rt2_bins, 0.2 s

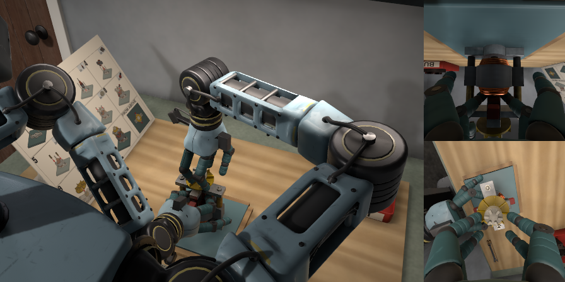R 450 -100 190, 0 0 -100, 95 -30 0, 40, tips 18 -28 131, 19 28 131, -19 28 131, -19 -28 131. L 441 -80 100, 89 -5 -45, 6 100 0, 112, tips 18 71 129, 19 -70 129, -19 -18 131, -19 16 131. Base. Camera -116 -324 780, 72 27 -64, 34 -94 -1

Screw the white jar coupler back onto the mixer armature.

0 134 129 128 128 128 217 163 128 128 128 128 128 128 128 128 128 128 128 128 128 128 128 128 128 128 0 128 128 128 128 128 128 128 128 128 128 128 128 128 128 128
